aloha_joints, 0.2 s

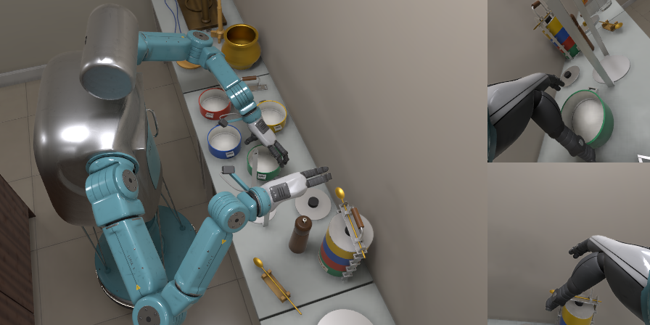R joints 34 64 4 130 60 -57 57, 516 -283 378, 52 53 -67, 84 -17 52, 96, tips 15 -12 123, 21 106 124, 4 106 125. L joints 69 29 -75 107 46 -60 28, 493 3 78, 5 -6 -100, -66 75 -8, 96, tips 15 28 114, 21 -121 114, 4 -121 116. Torso joints 276. Base. Camera 289 -793 1247, 9 55 -83, 99 -15 1
[1.198, 0.498, -1.304, 1.860, 0.806, -1.039, 0.497, 1.00, 0.015, 0.028, 0.114, 0.021, -0.121, 0.114, 0.004, -0.121, 0.116, 0.599, 1.124, 0.074, 2.265, 1.053, -0.996, 0.993, 1.00, 0.015, -0.012, 0.123, 0.021, 0.106, 0.124, 0.004, 0.106, 0.125, 0.276, 0.000, 0.000, 0.000]

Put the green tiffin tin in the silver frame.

[1.188, 0.497, -1.307, 1.854, 0.796, -1.031, 0.497, 1.00, 0.015, 0.028, 0.114, 0.021, -0.121, 0.114, 0.004, -0.122, 0.116, 0.599, 1.124, 0.073, 2.265, 1.053, -0.996, 0.993, 1.00, 0.015, -0.012, 0.123, 0.021, 0.106, 0.124, 0.004, 0.106, 0.125, 0.276, 0.000, 0.000, 0.000]
